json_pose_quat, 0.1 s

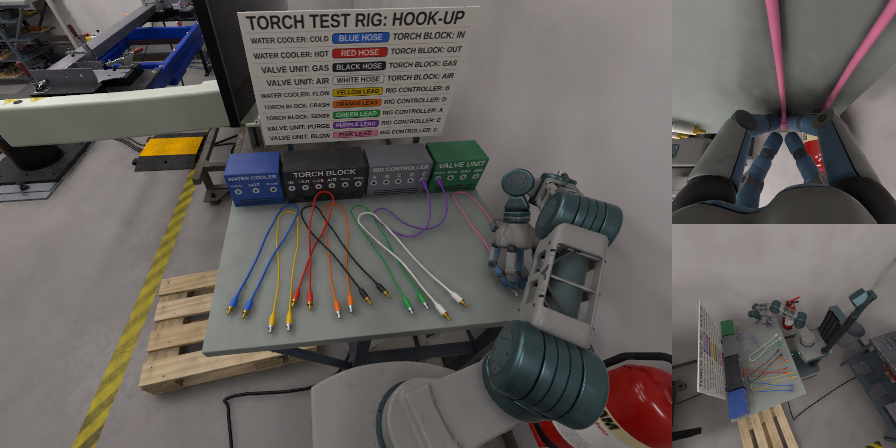R 348 -355 26, -67 2 -75, -55 -69 47, 15, tips 0 -19 159, 20 0 159, 0 15 157, -16 0 158. Base. Head -6 49. Camera 17 156 688, 66 -7 -75, -10 -100 0
{"arm": {"position": [0.348, -0.355, 0.026], "rotation": [0.132, 0.857, -0.373, -0.331], "gripper": 0.015, "thumb": [0.000, -0.019, 0.159], "index": [0.020, 0.000, 0.159], "middle": [0.000, 0.015, 0.157], "ring": [-0.016, 0.000, 0.158]}, "base": [0.000, 0.000, 0.000], "head": [-0.100, 0.849]}

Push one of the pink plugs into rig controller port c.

{"arm": {"position": [0.346, -0.355, 0.023], "rotation": [0.131, 0.856, -0.372, -0.333], "gripper": 0.000, "thumb": [0.000, 0.003, 0.143], "index": [-0.013, 0.000, 0.133], "middle": [0.000, -0.014, 0.134], "ring": [0.014, 0.000, 0.134]}, "head": [-0.101, 0.849]}
